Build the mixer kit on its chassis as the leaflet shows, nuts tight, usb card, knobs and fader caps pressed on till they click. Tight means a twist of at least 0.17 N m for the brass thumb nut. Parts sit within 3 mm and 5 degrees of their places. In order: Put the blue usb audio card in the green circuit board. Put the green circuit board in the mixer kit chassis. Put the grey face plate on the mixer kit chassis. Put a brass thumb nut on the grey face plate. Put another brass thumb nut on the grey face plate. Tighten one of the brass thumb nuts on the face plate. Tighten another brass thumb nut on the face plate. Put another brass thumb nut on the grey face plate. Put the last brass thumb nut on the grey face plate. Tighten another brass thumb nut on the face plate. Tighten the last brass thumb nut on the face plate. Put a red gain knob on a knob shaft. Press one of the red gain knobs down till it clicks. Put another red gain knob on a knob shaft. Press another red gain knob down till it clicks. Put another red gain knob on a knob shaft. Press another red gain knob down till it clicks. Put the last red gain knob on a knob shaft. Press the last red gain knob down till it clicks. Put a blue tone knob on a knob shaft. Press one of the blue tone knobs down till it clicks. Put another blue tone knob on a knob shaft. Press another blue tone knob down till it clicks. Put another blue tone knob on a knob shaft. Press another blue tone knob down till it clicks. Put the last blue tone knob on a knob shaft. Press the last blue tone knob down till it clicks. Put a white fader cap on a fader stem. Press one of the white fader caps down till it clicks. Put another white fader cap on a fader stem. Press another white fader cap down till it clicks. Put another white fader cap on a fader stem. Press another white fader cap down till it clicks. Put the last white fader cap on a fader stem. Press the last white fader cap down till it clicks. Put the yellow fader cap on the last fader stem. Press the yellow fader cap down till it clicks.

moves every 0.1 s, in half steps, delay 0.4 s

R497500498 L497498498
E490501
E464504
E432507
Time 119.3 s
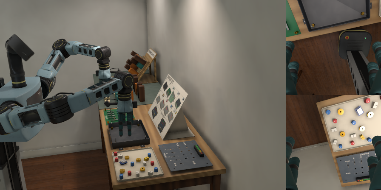C520 R476663590500600500503500600112t519434631i519566631m481566631r481434631e416620543 L441657696500600500497500400112t519566631i519434631m481434631r481566631e375602735

E407510
E400510
E414509
E445506
R498498498
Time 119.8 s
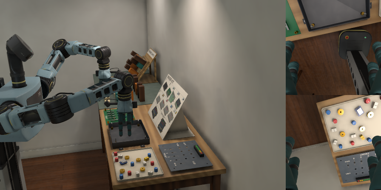C520 R476663590500600500503500600112t519434631i519566631m481566631r481434631e416620543 L441657696500600500497500400112t519566631i519434631m481434631r481566631e375602735

hold
hold
hold
hold
hold
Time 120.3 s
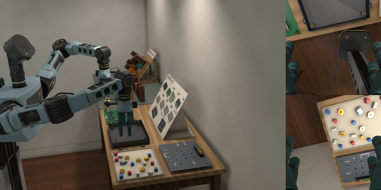C520 R476663590500600500503500600112t519434631i519566631m481566631r481434631e416620543 L441657695500600500497500400112t519566631i519434631m481434631r481566631e375602735

hold
R496490498e502494502 L498492498e504490498
R496478498e502480502 L498478498e504476498
R496460498e500462502 L498460498e504460498
R498446498e500450504 L496446498e502450498
R498434498e500444506 L496434498e502444496
R498440498e500446506 L498438498e502444496
R496448498e502450504 L498446500e504448496
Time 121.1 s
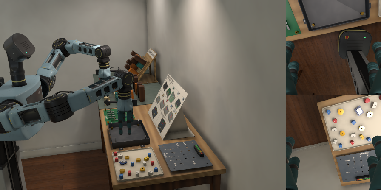C520 R476661590500600500503500600112t519434631i519566631m481566631r481434631e416619543 L441655696500600500497500400112t519566631i519434631m481434631r481566631e375600735

R498450498e502454504 L498450498e504450498
R498450498e502452504 L498450498e504450498
R498450498e502452502 L498450498e504450498
R496450498e500452502 L498450498e504448498
R496454498e502454502 L496454498e504450498
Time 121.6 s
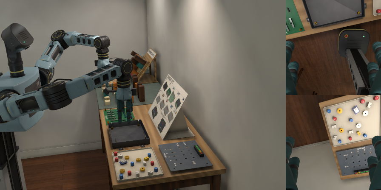C520 R476648590500600500503500600112t519434631i519566631m481566631r481434631e416607543 L441642696500600500497500400112t519566631i519434631m481434631r481566631e375589735

R496464498e502458500 L496462498e504454500
R498478498e502474500 Le504470500
hold
R498498498
hold
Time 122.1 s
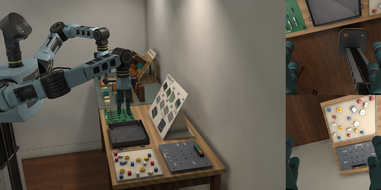C520 R476637590500600500503500600112t519434631i519566631m481566631r481434631e416595543 L441631695500600500497500400112t519566631i519434631m481434631r481566631e375577735

L498496498
hold
hold
B503501503
B511502508
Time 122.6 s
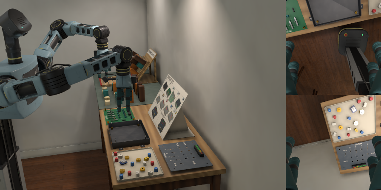C520 R476635590500600500503500600112t519434631i519566631m481566631r481434631e417592543 L441629696500600500497500400112t519566631i519434631m481434631r481566631e375574735

B520504515
B528506521
B535508527
B541509531
B545510534
